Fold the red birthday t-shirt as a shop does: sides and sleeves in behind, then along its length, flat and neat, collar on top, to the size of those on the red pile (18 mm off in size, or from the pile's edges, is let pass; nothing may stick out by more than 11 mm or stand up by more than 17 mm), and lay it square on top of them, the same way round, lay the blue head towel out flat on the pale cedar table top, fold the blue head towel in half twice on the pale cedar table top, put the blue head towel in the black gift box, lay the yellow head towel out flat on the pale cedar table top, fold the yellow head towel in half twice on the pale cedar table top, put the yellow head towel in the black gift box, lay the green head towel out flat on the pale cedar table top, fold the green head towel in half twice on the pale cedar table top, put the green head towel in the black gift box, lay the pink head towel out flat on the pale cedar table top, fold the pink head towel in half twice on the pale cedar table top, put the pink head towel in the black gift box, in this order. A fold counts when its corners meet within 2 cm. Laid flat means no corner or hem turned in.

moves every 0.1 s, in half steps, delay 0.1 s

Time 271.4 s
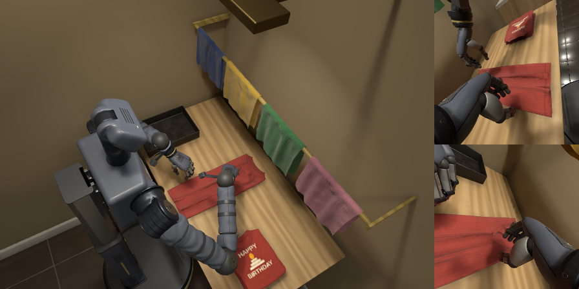C555 R524835433505600503525496597032t515523624i521571625m504571625r487571622l472573609e519810331 L473840446499600499407500537032t515477624i521430626m504430625r487429622l472427609e392808507

R483498457498526504500t500499500r500501500l501501500 L507498523502478501500i500499500
R480498458497524505500 L506498520500478500500
R479500459497524505500 L507498519500480500500
R481500465498522504500 L508498517500482500500
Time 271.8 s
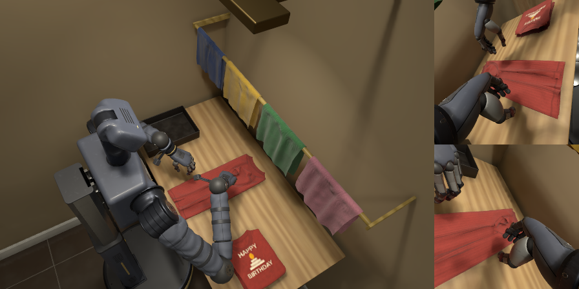C555 R521835425502600501540498592033t515523624i521571625m504571625r487572622l473573609e516811326 L474840450499600500403499523033t515477624i521429626m504429625r487429622l472427609e391808506

R482500472498518504500i500501500 L507500514500484500500r500499500l500499500
R486500478498514504500 L504500511501488498500
R490500484499510502500 L504500506500492500500
hold
